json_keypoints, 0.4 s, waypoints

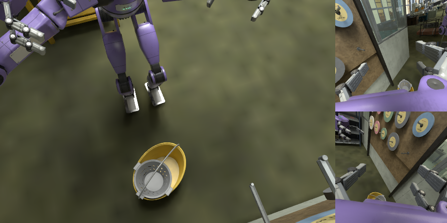R 397 -197 1364, 62 72 -32, 78 -61 13, 128. L 411 250 1279, 64 -75 -19, -76 -64 -2, 128. Camera 874 -90 1872, -35 12 -93, 31 95 0
{"right": {"points": [322.9, -283.2, 1402.8, 338.9, -151.7, 1354.5, 454.6, -241.9, 1374.0]}, "left": {"points": [334.4, 339.7, 1301.5, 354.2, 202.3, 1276.9, 467.3, 297.6, 1280.6]}}

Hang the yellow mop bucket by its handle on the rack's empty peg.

{"right": {"points": [322.6, -283.4, 1402.9, 338.6, -151.9, 1354.5, 454.3, -242.1, 1374.1]}, "left": {"points": [402.0, 290.9, 1195.9, 393.5, 159.8, 1144.7, 511.2, 245.8, 1119.0]}}
